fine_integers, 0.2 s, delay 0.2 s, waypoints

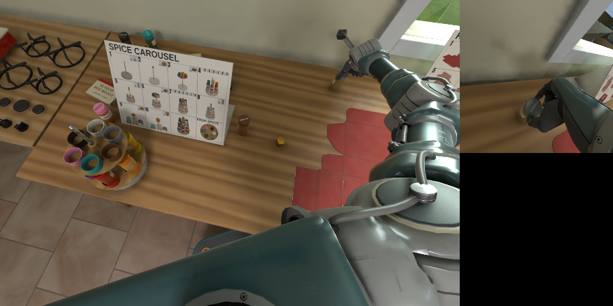R 578 -642 87, 20 7 -98, 33 -94 0, 22, tips 15 21 124, 15 71 125, 6 44 71, -10 40 63, -21 40 57. Base. Head -17 66. Camera 110 -24 732, 39 -12 -91, -30 -95 0
57808,-64220,8678,-30464,-5239,-3266,2186,1467,2077,12421,1500,7138,12511,649,4388,7102,-964,3994,6327,-2097,3959,5698,0,0,0,-3018,11490

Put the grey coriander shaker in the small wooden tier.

57832,-64250,9686,-30467,-5236,-3265,703,1589,3947,11958,1717,5308,12032,651,4392,6691,-961,3991,5938,-2048,3958,5504,80,37,6,-2991,11491
